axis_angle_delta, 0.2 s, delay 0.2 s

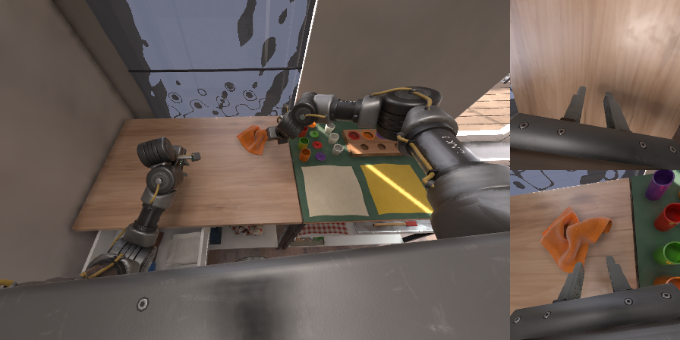R 670 -152 834, 54 9 -84, 12 -99 -4, 37. L 531 225 841, 34 -3 -94, -92 20 -34, 31. Base. Head -6 57. Camera 120 -7 1436, 54 -5 -84, -10 -99 0

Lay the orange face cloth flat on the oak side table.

right position: -0.2 2.1 -1.6; rotation: -0.08 0.25 -0.97 6.9; gripper: 3.4
left position: 0.0 0.0 0.0; rotation: -0.62 0.75 0.24 0.1
base: 0.0 0.0 0.0
